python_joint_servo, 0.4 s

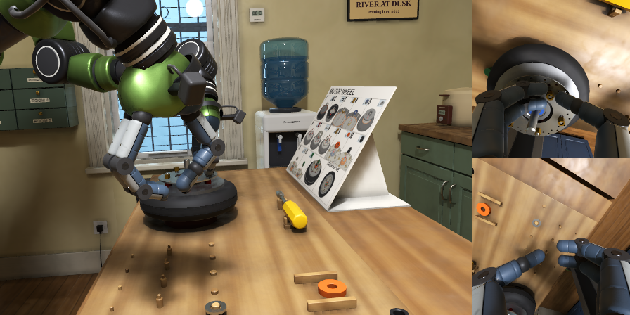R joints 33 -3 107 36 -86 119, 444 -382 169, 0 0 -100, -85 -52 0, 16, tips 0 -17 130, 12 16 131, -12 16 131. L joints -25 8 85 33 -71 121, 485 -25 108, -1 1 -100, 19 -98 -1, 10, tips 0 14 130, 12 -13 130, -12 -13 130. Torso joints 837. Base. Camera 486 -800 284, 7 98 -18, 100 -8 -4
right.servo_j([0.577, -0.046, 1.873, 0.620, -1.499, 2.074])
right.gripper.move(0.016)
right.move_thumb(0.000, -0.017, 0.130)
right.move_index(0.012, 0.016, 0.131)
right.move_middle(-0.012, 0.016, 0.131)
left.servo_j([-0.428, 0.133, 1.490, 0.580, -1.244, 2.109])
left.gripper.move(0.010)
left.move_thumb(0.000, 0.014, 0.130)
left.move_index(0.012, -0.013, 0.130)
left.move_middle(-0.012, -0.013, 0.130)
torso.move(0.837)
base.move(0.000, 0.000, 0.000)

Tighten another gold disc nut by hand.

right.servo_j([0.577, -0.045, 1.872, 0.620, -1.498, 2.074])
right.move_index(0.012, 0.015, 0.131)
left.servo_j([-0.454, 0.092, 1.539, 0.474, -1.101, 2.350])
left.gripper.move(0.009)
left.move_index(0.012, -0.012, 0.130)
left.move_middle(-0.012, -0.012, 0.131)
